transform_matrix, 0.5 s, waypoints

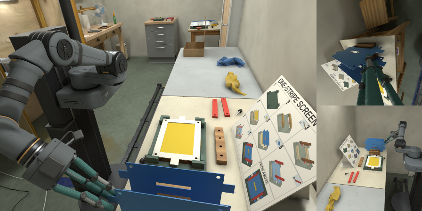R 373 -473 138, 71 5 -70, -60 -47 -65, 23. Base. Camera 577 -716 572, -22 83 -52, 98 21 -7
matrix: 0.358 -0.602 0.714 0.373 -0.883 -0.468 0.048 -0.473 0.305 -0.647 -0.699 0.138; gripper: 0.023
base: 0.000 0.000 0.000

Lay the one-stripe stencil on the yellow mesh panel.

matrix: 0.357 -0.603 0.714 0.374 -0.883 -0.467 0.046 -0.473 0.306 -0.647 -0.699 0.137; gripper: 0.000
